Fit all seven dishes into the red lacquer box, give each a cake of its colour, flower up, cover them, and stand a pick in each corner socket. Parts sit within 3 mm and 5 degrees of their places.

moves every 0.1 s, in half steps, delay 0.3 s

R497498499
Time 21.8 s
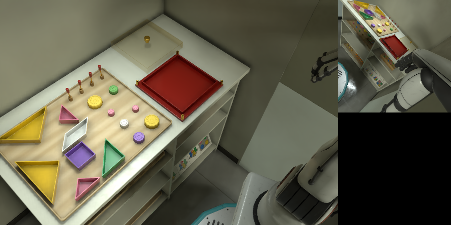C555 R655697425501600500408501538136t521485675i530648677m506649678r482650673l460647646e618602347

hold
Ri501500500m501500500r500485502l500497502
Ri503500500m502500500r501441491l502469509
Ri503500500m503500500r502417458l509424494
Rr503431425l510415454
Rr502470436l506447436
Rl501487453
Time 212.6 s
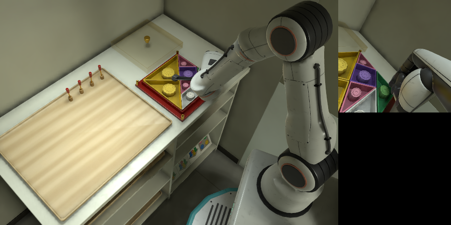C555 R553743475511593534528464589000t529563614i525568677m509562606r486557594l468555584e574607380

R500490507471500511500
R501494504477500509500
R501494502485500506500
R500494500492500503500
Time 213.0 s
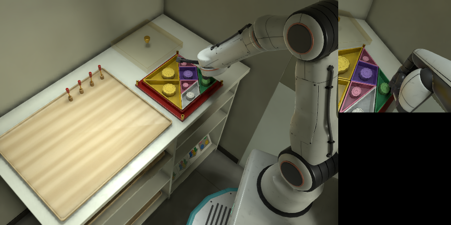C555 R553742475503600508530491595000t529563614i525569677m509562606r486557594l468555584e583604377

hold
hold
hold
hold
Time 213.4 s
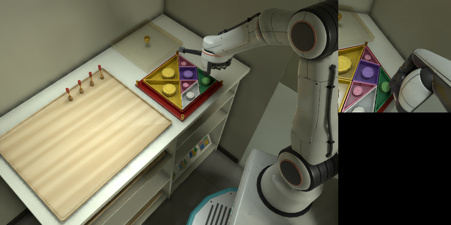C555 R553741475500600501530499595000t529563614i525569677m509562606r486557594l468555584e584604378

hold
Rt500500510i499512503m500500505
Rt498490540i500538507m499506530
Rt494457560i501563503m498537560l501500500
Rt493426547i505558498m499572562
Rt495435520i508541494m499569537l501500500
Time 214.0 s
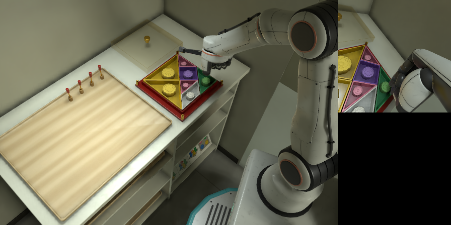C555 R553741475500600501530499595000t529563630i524584681m509562616r486557594l468555584e584604378

Rt498468501i508519496m503543510l501500500
Rt499489497m502521500
Rm502512500
Rt500496499
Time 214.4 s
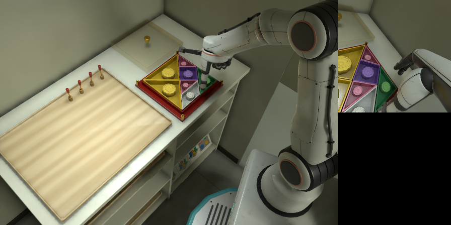C555 R553741475500600501530499595126t522491677i530642679m507633678r486557594l469555585e584604378

Rm500503500
hold
hold
R488486508500498500500t500508501i500492501m500496499
R474472523500496500500t500514501i500487501m500490499
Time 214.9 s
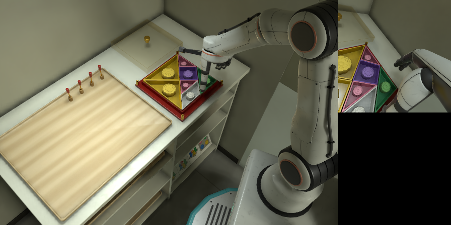C555 R553741475500600501530499595136t522484675i534648677m509649678r486557594l470555585e584604378

R452472543500494500500t500515501i500486501m500488500
R436480559500492500500t500512500i500488500m500487500
R425490567500490500500t500513500i500488500m500487500
R424494570500490500500t500513500i500489500m500488500
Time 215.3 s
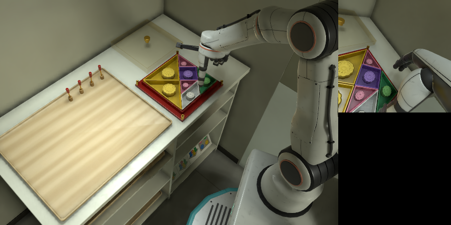C555 R548737480500600501527499596118t522498677i534635678m509640677r486557594l470555585e582605379

R423496571501490502500t500513500i500488500m500488500
R424498570503490501500t500511500i500488500m500488500
R424498570503490501500t500510500i500488500m500488500
R424496570504490502500t500509500i500488500m500488500
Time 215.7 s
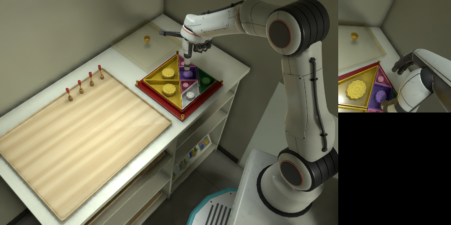C555 R531735495500600500520500598087t522514677i534620678m509624678r486557594l470555585e574613390

R424496570504490502500t500509500i500488500m500488500
R424496570504492502500t500509500i500495500m500488500
R423498571504492502500t500502500i500496500m500496500
R426498569504490502500t500502500m500496500
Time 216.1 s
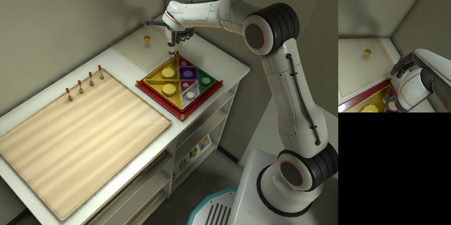C555 R516735509501600500514500599062t522524677i534606678m509610678r486557594l470555585e568621397

R434502563504490502500t500499500i500499500m501500500
R441506555504492502500t500508499i500496499m500496499r500500498l500501499
R451512546504494502500t500502500i500499500m500499500r499500500l501500500
R464520532504496502500t500506499i500497500m500498500r500500499
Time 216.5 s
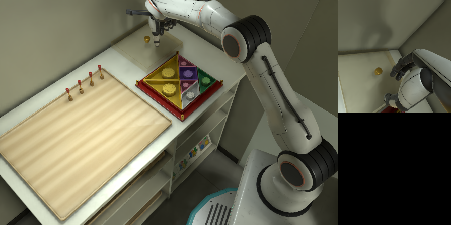C555 R498736525501600500506500600050t522530677i534600678m509601678r486557594l470555585e557643410

R479518519t499499501i500502501m500501501r500500501
Rt500499500i500501500
R499498503i500502500
Rt500499500
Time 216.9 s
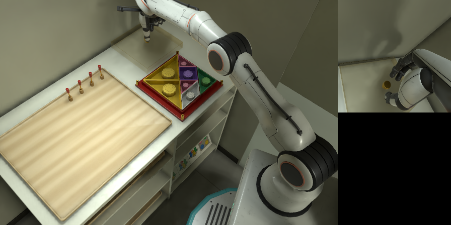C555 R490739532501600500503500600043t522535676i534598678m509599677r486557593l470555584e553657415

hold
R502508496501498502500t500501500i500499500m500499500
R502524496t500509499i500495499m500496499r500500498l500501499
R501534497t500502500i500498500m500498500r500501500l500501500
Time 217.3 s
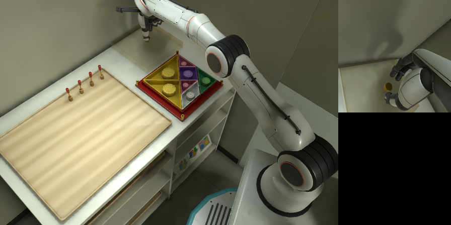C555 R489740533501600501503499600046t521533677i534600678m509600678r486557594l470555585e552661415

R501534497t500507499i500496499m500496499r500500499l500500499
R501522497t501515497i499492499m500492498r500500496l500500497
R502508499t500498500i500500501m500500501r500500501l500500501
Ri500503501m500503501r500500502
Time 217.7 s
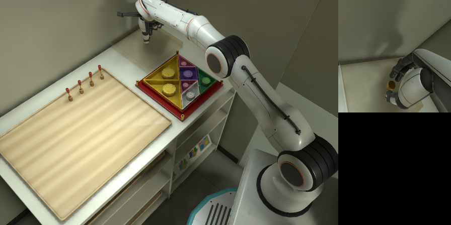C555 R489746533500600501502499600039t521537676i534597678m509598678r486557593l470556584e552661416

Rt499489502
Rt500496501
Rt500505500i500495500m500495500
Rm500495500
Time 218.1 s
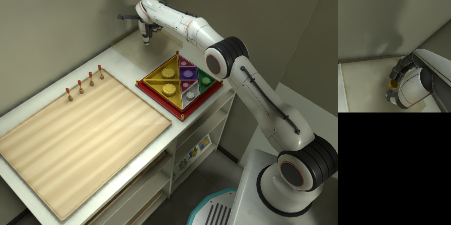C555 R489748533500600502502498600039t521536676i533596678m509597678r486557594l469556585e552663416

Rt500506500i500495500m500495500
Rt500504500i500494500m500495500
Rt500503500m500495500
Rt500503500i500494500m500495500
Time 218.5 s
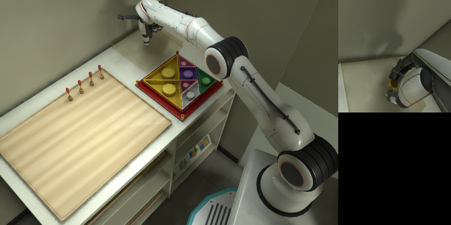C555 R489748533500600502502498600031t521540676i533592678m509593678r486557594l469556585e552663416

Rt500504500i500499500m500495500
Rt500501500m500495500
Rt500505498i499495498m500498498r500500499l501500499
Rt501516495i499489497m499493496r500500496l501500496
Rt502522493i498487496m499491495
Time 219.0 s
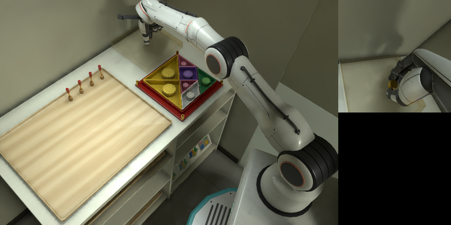C555 R489748533500600502502498600022t522544677i534588679m509586679r486557594l469556585e552663416

Rt502520494r500500496l501501496
Rt502520494r500500496l501501496
Rt502521493m500491496r500500496
Ri498488496r500501496l500501497
Rt503522493m500490496r500501496l500501497
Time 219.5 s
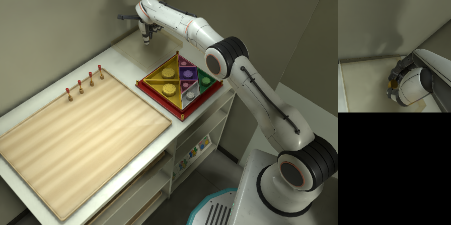C555 R489748533500600502502498600018t521546676i534586678m508585677r486557589l470557580e552663416

Ri498487496r499501496l500501497
Rt503523493r499501496l500501497
Rl500501497
R502496496
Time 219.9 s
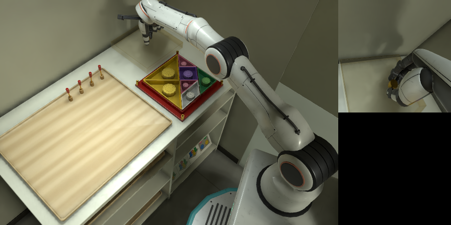C555 R489748533500600502502498600018t521546676i534586678m509585677r486558584l470558576e552663416

Rr500502499
hold
R501496497
Rr499502499
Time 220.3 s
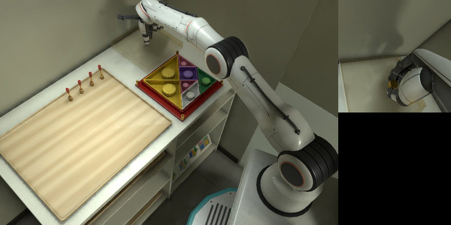C555 R489748533500600502502498600018t522546676i534586678m509585677r486558581l469559573e552662416

R501492497
R501472497
R502446496
R506418488t503526491i497485495m499488495
R514406478t503528490i497484494m499487494
R524414461
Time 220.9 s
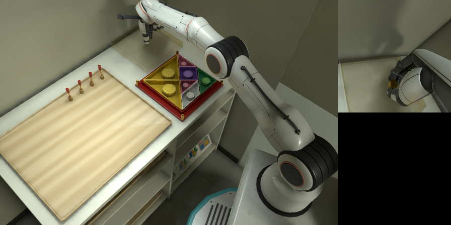C555 R489745533500600501502499600018t522546676i534586678m509586677r485561580l469559572e553660415

R534430444
R544452430497500499500
R550470421
R554486414
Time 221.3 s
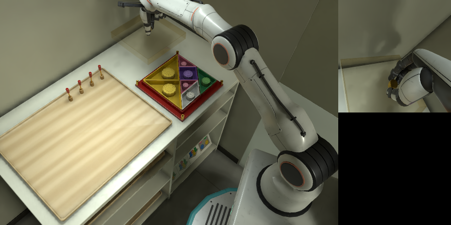C555 R493728527499600502502498600017t522546676i534585678m508585677r485561580l469559572e557640408

R557492410
R558496408
R561498406
R560500407
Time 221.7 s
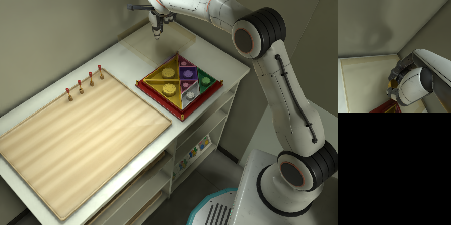C555 R503723510499600502502498600017t522546676i534585678m508585677r485561580l469559572e566620395

R558506408
R556520412
R552536420
R538546439
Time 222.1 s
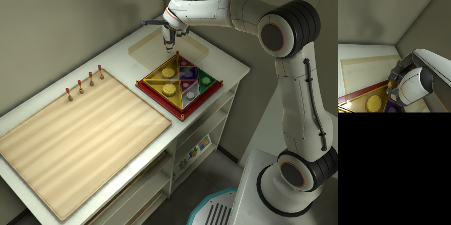C555 R516723491499600502502498600017t522546676i534585678m508585677r485561580l469559572e576608381

R522548465
R510536486
R504518495
hold
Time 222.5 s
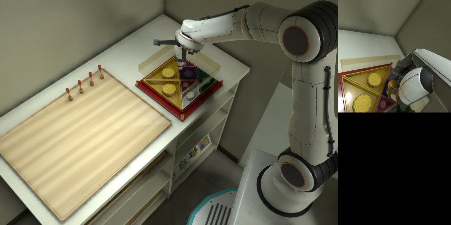C555 R525730477499600502502498600017t522546676i534585678m508585677r485561580l469559572e579604376

hold
hold
hold
hold
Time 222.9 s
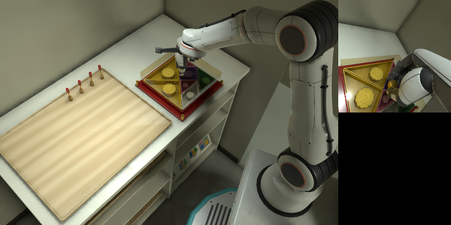C555 R526735475499600501502499600017t522546676i534585678m508585677r485561580l469559572e578605377

R500498500
hold
hold
hold
R502506499503500501500
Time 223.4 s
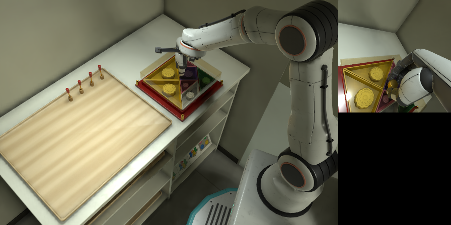C555 R526735475500600501502499600017t522546676i534585678m508585677r485561580l469559572e578605378

R501518497504498499500
R499522496
R499518498
R500516500
R502518499
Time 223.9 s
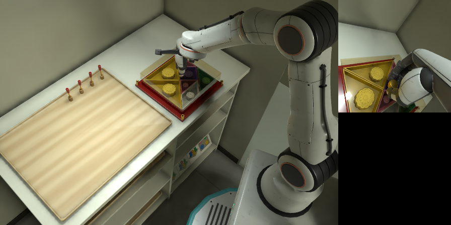C555 R526738475500600502501498600017t522546676i534585678m508585677r485561580l469559572e577606379

R502518499
R502514499
R502506499
hold
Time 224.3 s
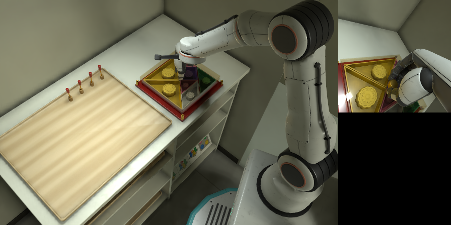C555 R525743475500600502501498600017t522546676i534585678m508585677r485561580l469559572e575608381

hold
R501498497t502522493i497488496m500491496
Rt501507498i499496499m500497499
Rt500499500i500501500m500501500
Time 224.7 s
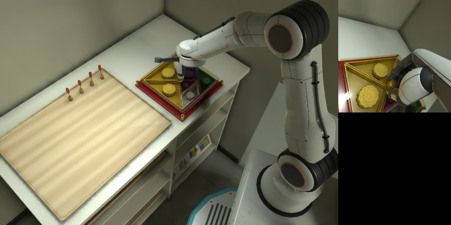C555 R525745475500600502501498600017t522546676i534585678m508585677r485561580l469559572e574609382

Rt500499500m500501500
Rt500498500i500501500m500502500
Rt500498500i500502500
Rt500495500i500507500m500506500r500499502l500499502
Rt500494500i500508499m500507500r500500505
Rt500496500i500505500r500499506l501497507
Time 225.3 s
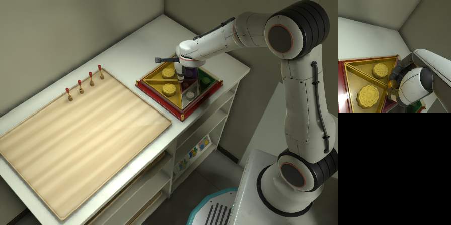C555 R525745475500600502501498600023t521543676i534588678m509588678r485561580l469559572e574609382

Rr500499504l501499504
R502496499r501496506l502497505
R502482499r501497505l501498504
R502464499r500499506l501498504
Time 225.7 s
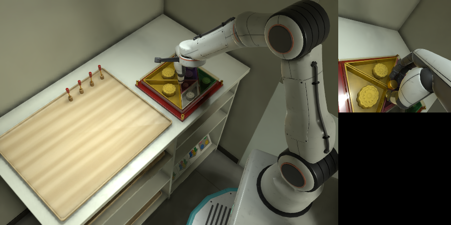C555 R525745475500600502501498600035t521538676i534595678m509594678r485560584l469557576e574608382

R502458499497500499500r500500503
R502464499496500501500r500500503l500501502
R502480499
Rl500501502
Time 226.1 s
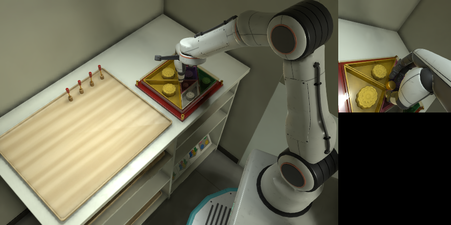C555 R525740475500600502501498600036t521538676i534595678m509595678r486557592l470554582e576606379

hold
hold
Rt500498501i499503501m500499500
Rt500487503i498516503m499488492
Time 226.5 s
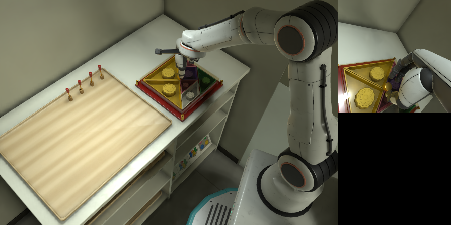C555 R525737475500600501501499600036t521538676i534595678m509595678r486557594l470555585e577606378

Rt500469503i494530503m498473468
Rt501461500i494543498m500471446
Rt501462496i491535495m504481447
Rt501476496i493521495m501497467
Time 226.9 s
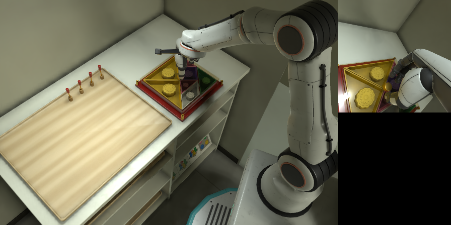C555 R525737475500600501501499600045t521530679i533606681m507586672r486557594l470555585e577606378

Rt500488497m500498487
Rm500500492
hold
R492490498t500506501i500495501
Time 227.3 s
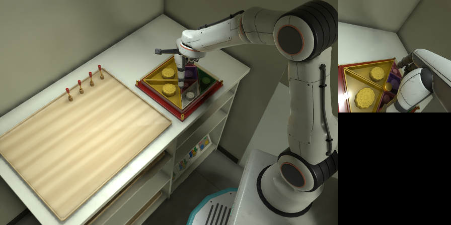C555 R525737475500600501501499600098t522486676i522647677m509563612r486557594l470555585e577606378

R478476500t500512502i500489502
R453470503499498498500t500516501i500490501
R427476507499496498500t500513500i500489500
R408486508499496498500t500510500i499489500
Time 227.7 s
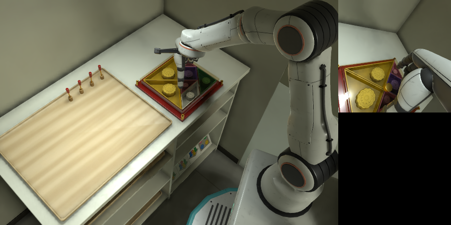C555 R523735475500600501501499600089t522491676i522642678m509562606r486557594l470555585e577606378

R402492510t500511500i500488500
R399496509498496501500t500513500i500488500
R401498508498496501500t500511500i500489500
R401498508500496500500t500510500i500488500
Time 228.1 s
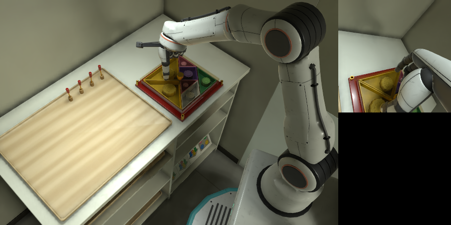C555 R505731477501600500499500600066t521507677i521627678m509562606r486557594l470555585e569610381

R401498508500496500500t500509500i500488500
R401496508500496500500t500509500i500488500
R402496510500496500500t500509500i500488500
R399498509499496503500t500509500i500488500
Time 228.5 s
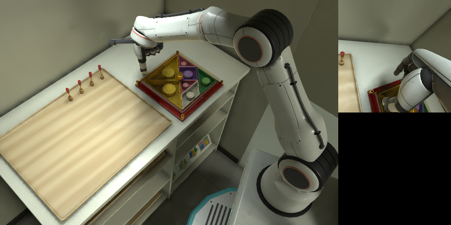C555 R485731479502600498497502600046t521520677i522613678m509562606r486557594l470555585e560617385

R402500510499496503500t500510500i500488500
R406502509501496502500t500511500i500488500
R414504509501496502500t500511500i500494500
R425508508501496502500t500506500
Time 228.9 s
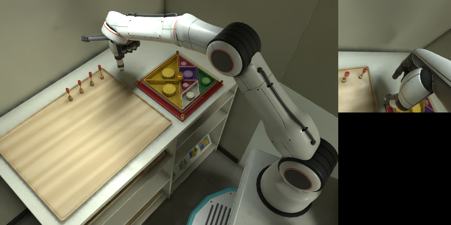C555 R463731481503600497495503600027t521531677i522598678m509562606r486557594l470555585e547630389

R446514506t500503499i500494499m500500499r500500499l501500499
R465518502501498502500t500502500i500497500m500501500r499500500l501500500
R484510501t500501500i500498500m499500500
Rt500505499i501496499m500500498r500500498l500500499
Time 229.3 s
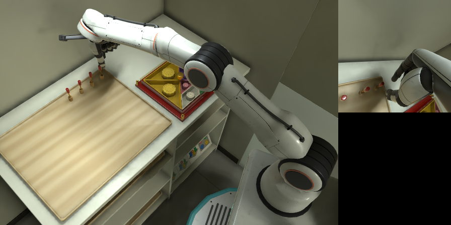C555 R445733482504600497492504600012t522542677i522590678m509562606r486557594l470555585e536648393

R503496501t500502500i500501500m500500501r501500500l500501500
Rm500500501r500500501l500500501
Rr500500501l500500501
hold
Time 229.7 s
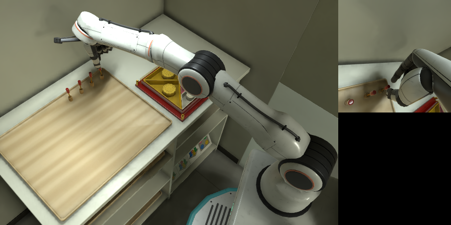C555 R442735483503600497492503600006t522546676i523584678m509562604r486557593l470556584e533656393

R503496501
hold
hold
hold
R499516498499500498500
